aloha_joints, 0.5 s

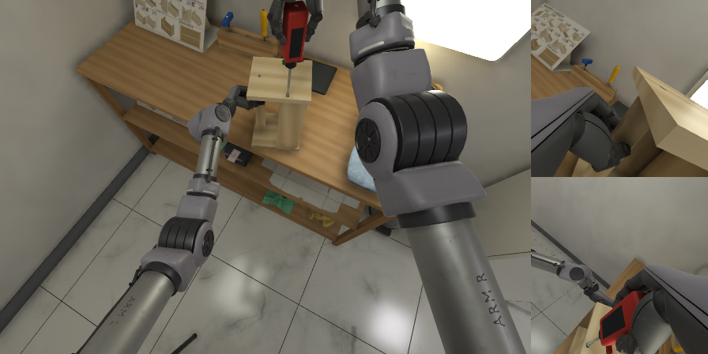R joints 91 -9 30 36 -104 -47, 683 -57 1222, -9 3 -100, 30 95 0, 33, tips -3 21 122, 22 64 124, 5 74 126, -13 76 122, -32 64 110. L joints 43 -10 54 39 -39 25, 765 20 955, 25 -88 -40, -96 -27 -1, 9, tips 15 -34 124, 21 -57 125, 5 -59 125, -12 -63 121, -29 -53 109. Torso joints 455. Base. Head 0 66. Camera 220 0 1545, 41 0 -91, 0 -100 0
[0.758, -0.176, 0.942, 0.687, -0.678, 0.440, 0.09, 0.015, -0.034, 0.124, 0.021, -0.057, 0.125, 0.005, -0.059, 0.125, -0.012, -0.063, 0.121, -0.029, -0.053, 0.109, 1.583, -0.166, 0.532, 0.630, -1.808, -0.816, 0.35, -0.003, 0.021, 0.122, 0.022, 0.064, 0.124, 0.005, 0.074, 0.126, -0.013, 0.076, 0.122, -0.032, 0.064, 0.110, 0.455, 0.000, 0.000, 0.000, 0.000, 1.150]

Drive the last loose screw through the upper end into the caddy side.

[0.749, -0.183, 0.957, 0.657, -0.677, 0.467, 0.00, 0.024, -0.074, 0.102, 0.019, -0.031, 0.112, 0.005, -0.041, 0.113, -0.012, -0.054, 0.118, -0.029, -0.054, 0.109, 1.477, -0.176, 0.722, 0.585, -1.839, -0.691, 0.17, 0.022, 0.070, 0.101, 0.020, 0.043, 0.116, 0.005, 0.054, 0.120, -0.013, 0.068, 0.121, -0.032, 0.064, 0.110, 0.454, 0.000, 0.000, 0.000, -0.001, 1.150]
